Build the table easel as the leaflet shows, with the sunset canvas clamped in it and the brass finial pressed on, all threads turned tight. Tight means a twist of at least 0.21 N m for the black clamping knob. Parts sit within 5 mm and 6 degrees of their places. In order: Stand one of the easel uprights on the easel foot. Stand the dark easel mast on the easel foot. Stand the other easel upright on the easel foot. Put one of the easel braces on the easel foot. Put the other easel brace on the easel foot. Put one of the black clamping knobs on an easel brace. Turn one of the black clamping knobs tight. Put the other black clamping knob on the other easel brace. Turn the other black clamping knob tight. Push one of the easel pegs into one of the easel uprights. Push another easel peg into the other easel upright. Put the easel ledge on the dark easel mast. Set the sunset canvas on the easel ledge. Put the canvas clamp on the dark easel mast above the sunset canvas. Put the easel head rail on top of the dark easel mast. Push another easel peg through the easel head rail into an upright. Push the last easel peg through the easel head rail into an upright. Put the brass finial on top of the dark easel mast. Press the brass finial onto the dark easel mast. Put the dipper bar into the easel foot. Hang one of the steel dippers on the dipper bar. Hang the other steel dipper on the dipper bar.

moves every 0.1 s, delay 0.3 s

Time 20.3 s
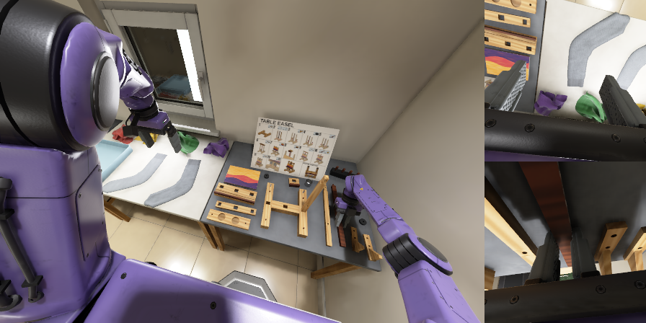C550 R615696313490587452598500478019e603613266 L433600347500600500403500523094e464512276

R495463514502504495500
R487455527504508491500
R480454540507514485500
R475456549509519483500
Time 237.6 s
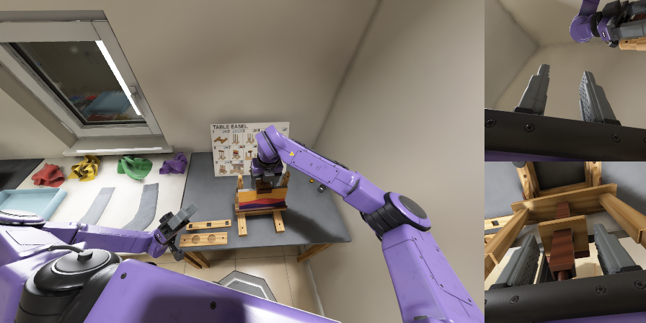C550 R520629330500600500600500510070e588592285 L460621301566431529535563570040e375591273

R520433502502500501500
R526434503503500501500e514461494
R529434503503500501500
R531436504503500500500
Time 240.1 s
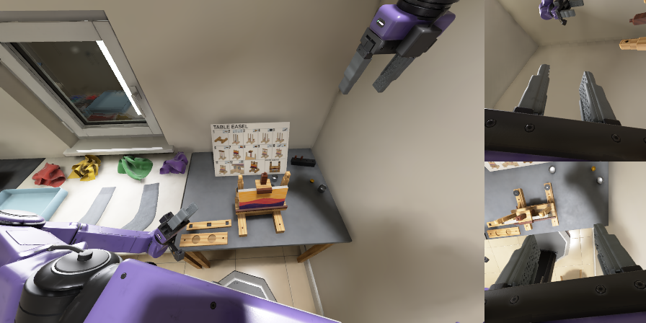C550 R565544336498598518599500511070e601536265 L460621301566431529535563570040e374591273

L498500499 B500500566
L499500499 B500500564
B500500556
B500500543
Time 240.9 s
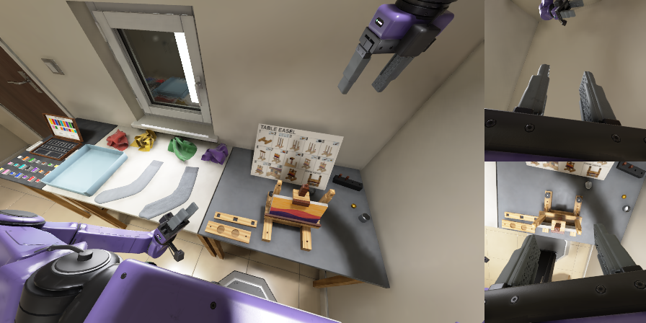C550 R564544336498598517599500511070e601536266 L460621301566431529535563570040e375591273

hold
hold
R499500500
hold
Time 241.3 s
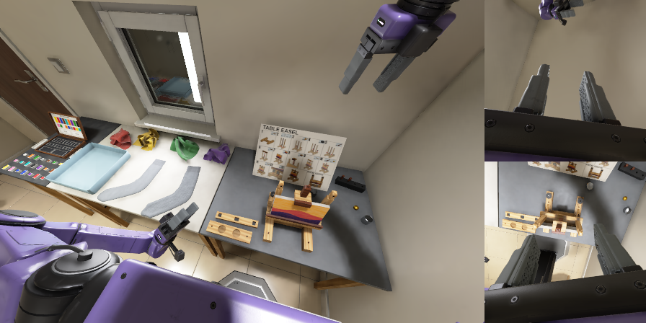C550 R565544336498598517599500511070e601536265 L460621301566431529535563570040e374591273

hold
L516506498500505504500
L534513496501512508500
L553522491503519515500
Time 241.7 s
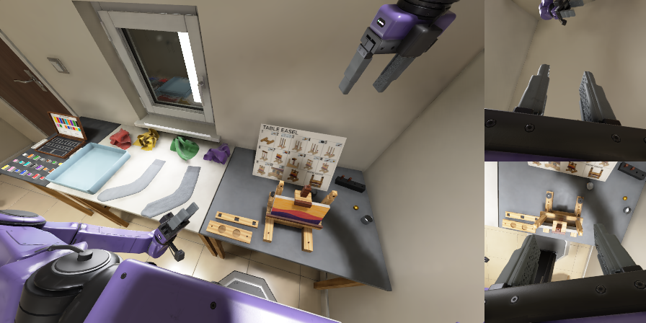C550 R565544336498598517599500511070e601536265 L460621301566431529535563570040e375591273

L563530486507523522500
L565539481512525529500
L559547479517525533500
L545553482522523535500
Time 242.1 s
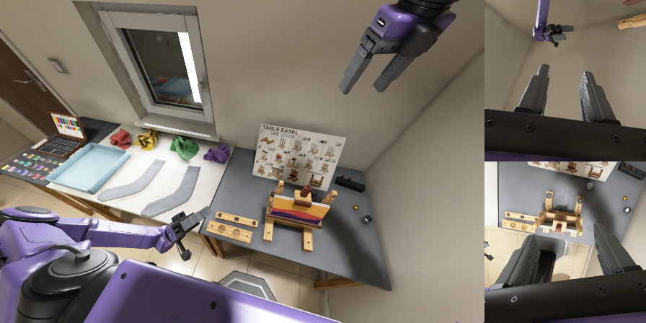C550 R565544336498598517599500511070e601536265 L477628298581442512538566565040e379596279

L531557488526520535500
L515559499529517535500
L503559509531515534500e509487518
L491555522533513533500
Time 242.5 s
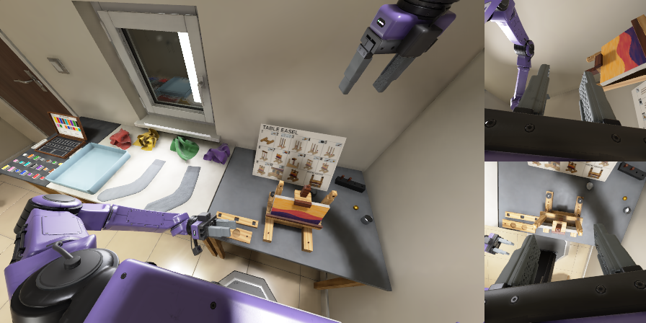C550 R565544336498598517599500511070e601536265 L495646291595481475531563571040e385598288

L482551534534511531500
L474544547536509530500
L469537556537507528500
L468527559534506524500
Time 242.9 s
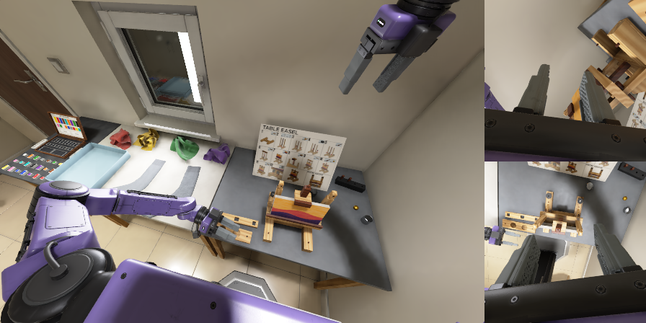C550 R565544336498598517599500511070e601536265 L493667298586533462523541588040e388592295

L472520554529505520500
L487518536519503513500
L501518516510502507500
L506514503
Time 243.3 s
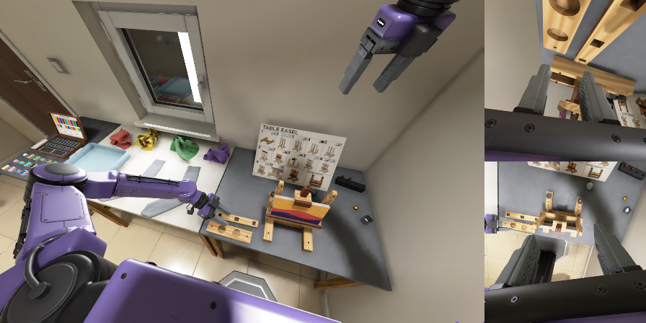C550 R565544336498598517599500511070e601536265 L482678319567571479522507597040e391582300

hold
hold
hold
hold
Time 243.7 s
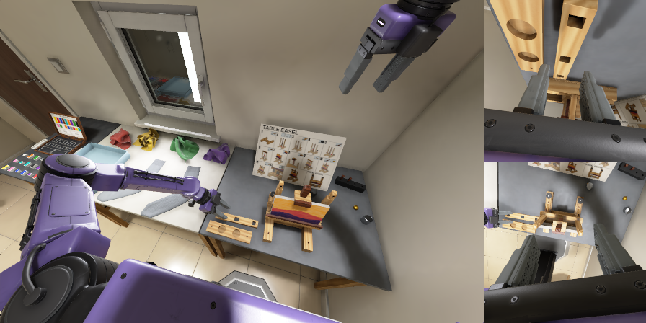C550 R565544336498598517599500511070e601536265 L483683323563576485524500597040e395582304

L507508498
L514517496501500501500
L520525495
L521526495
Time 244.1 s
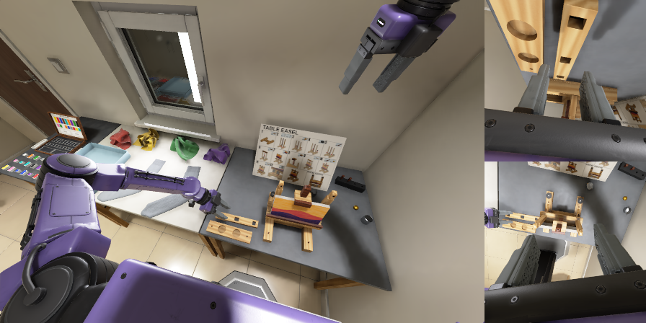C550 R565544336498598517599500511070e601536265 L483684323563576485524500597040e396582305

L519523496500499500500
L514517496
L508509498
L503503499
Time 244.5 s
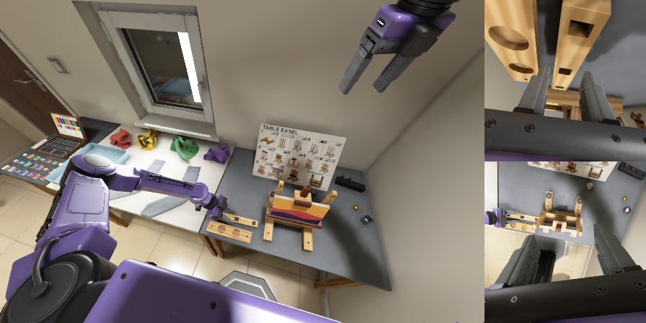C550 R565544336498598517599500511070e601536265 L490693321562577485524500597040e404588309

hold
hold
L500500500
L500500500500500500460
